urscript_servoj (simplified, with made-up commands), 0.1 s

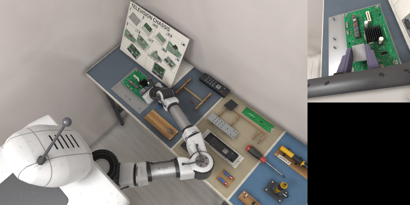R joints 46 87 -96 117 -74 40 -28, 662 268 47, 0 76 -65, 100 -1 0, 28. Torso joints 541. Base. Camera 245 -395 1282, 28 41 -87, 70 -71 -10
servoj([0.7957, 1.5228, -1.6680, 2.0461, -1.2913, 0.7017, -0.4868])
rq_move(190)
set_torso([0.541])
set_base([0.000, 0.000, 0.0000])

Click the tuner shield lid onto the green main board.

servoj([0.7954, 1.5201, -1.6718, 2.0449, -1.2935, 0.6999, -0.4891])
rq_move(254)
